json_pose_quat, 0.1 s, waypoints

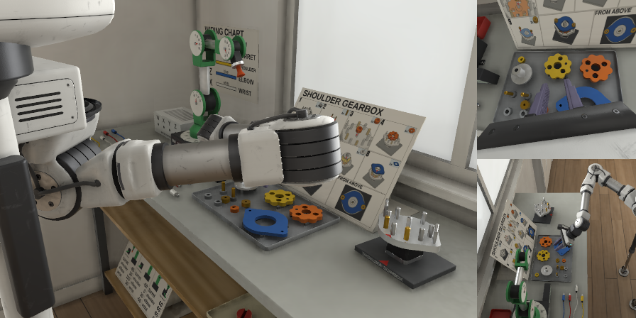R 748 53 97, 69 5 -72, 8 -100 1, 30. Base. Camera -10 -605 538, 67 65 -36, 69 -72 0
{"arm": {"position": [0.748, 0.053, 0.097], "rotation": [0.009, -0.927, -0.039, -0.373], "gripper": 0.030}, "base": [0.000, 0.000, 0.000]}

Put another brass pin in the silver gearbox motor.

{"arm": {"position": [0.744, 0.143, 0.085], "rotation": [0.023, -0.925, -0.073, -0.372]}}
